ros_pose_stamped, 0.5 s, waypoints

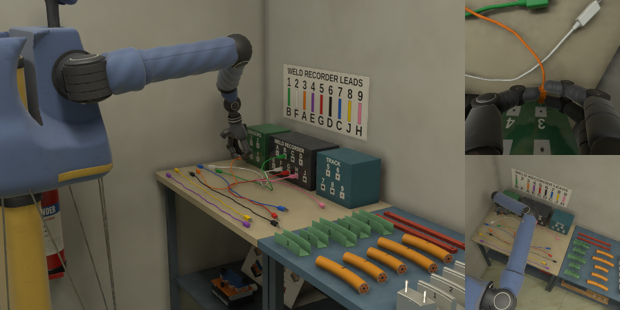R 898 177 41, 21 6 -98, 1 100 6, 5, tips 0 -15 158, 15 11 159, -15 14 160. Base. Camera -503 -1916 739, 52 81 -26, 84 -55 -2
pose: {position: {x: 0.8983, y: 0.1773, z: 0.0411}, orientation: {x: 0.006, y: 0.994, z: 0.029, w: 0.103}}
gripper: {position: 0.0055}
thumb: {thumb_x: 0.0000, thumb_y: -0.0154, thumb_z: 0.1582}
index: {index_x: 0.0152, index_y: 0.0112, index_z: 0.1587}
middle: {middle_x: -0.0152, middle_y: 0.0139, middle_z: 0.1600}
base: {forward: 0.0000, left: 0.0000, turn_left: 0.000}

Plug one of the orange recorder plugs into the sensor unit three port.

pose: {position: {x: 0.9120, y: 0.1792, z: 0.0415}, orientation: {x: 0.006, y: 0.994, z: 0.028, w: 0.103}}
gripper: {position: 0.0000}
thumb: {thumb_x: 0.0000, thumb_y: -0.0001, thumb_z: 0.1481}
index: {index_x: 0.0152, index_y: -0.0004, index_z: 0.1523}
middle: {middle_x: -0.0152, middle_y: -0.0001, middle_z: 0.1521}
base: {forward: 0.0001, left: 0.0001, turn_left: 0.000}
